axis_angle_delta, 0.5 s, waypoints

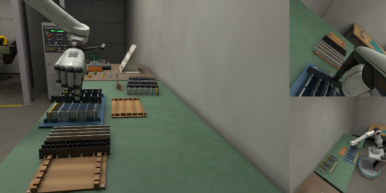R 513 22 108, -6 -4 -100, -24 -97 6, 0, tips 21 56 175, 23 75 178, 9 64 89, -15 60 80, -31 60 72. Base. Camera 482 -863 344, 33 91 -26, 94 -34 2

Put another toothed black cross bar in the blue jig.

position: 1.2 12.5 0.4; rotation: 0.02 0.92 -0.40 2.1; thumb: 0.1 1.3 -0.4; index: 0.2 -1.4 -0.6; middle: 0.0 0.0 0.0; ring: 0.0 0.0 0.1; little: 0.1 0.0 0.0
base: 0.0 0.0 0.0
